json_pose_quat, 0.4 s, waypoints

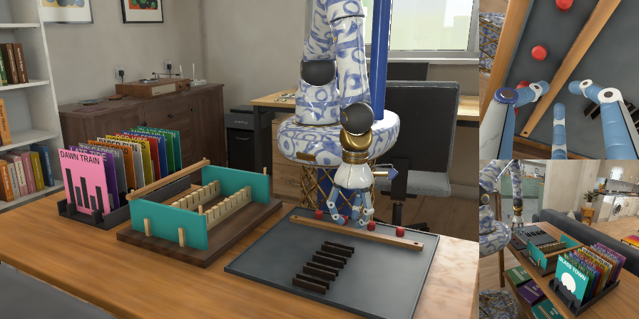R 368 225 51, 1 0 -100, 100 1 1, 34, tips 0 -25 147, 21 12 146, -21 13 147. Base. Camera 1284 512 502, -79 -53 -30, -54 84 -4
{"arm": {"position": [0.368, 0.225, 0.051], "rotation": [0.003, 0.703, 0.712, 0.004], "gripper": 0.034, "thumb": [0.000, -0.025, 0.147], "index": [0.021, 0.012, 0.146], "middle": [-0.021, 0.013, 0.147]}, "base": [0.000, 0.000, 0.000]}

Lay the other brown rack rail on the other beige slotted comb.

{"arm": {"position": [0.368, 0.225, 0.033], "rotation": [0.003, 0.702, 0.713, 0.005], "gripper": 0.031, "thumb": [0.000, -0.022, 0.147], "index": [0.019, 0.011, 0.146], "middle": [-0.019, 0.011, 0.147]}}
